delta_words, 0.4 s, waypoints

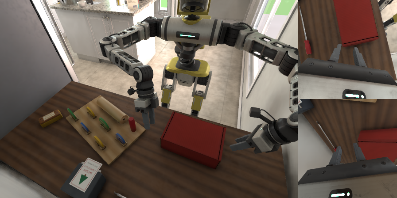R -29 536 386, 7 88 -46, 43 39 82, 38. L 285 533 281, -47 86 22, 73 24 64, 38. Base. Camera 1519, -4 71 70, 100 6 0

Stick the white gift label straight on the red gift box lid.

R left 144 down 7 near 47 tipnear 9 cw 4 tipleft 14 L right 0 tipaway 0 B500500500
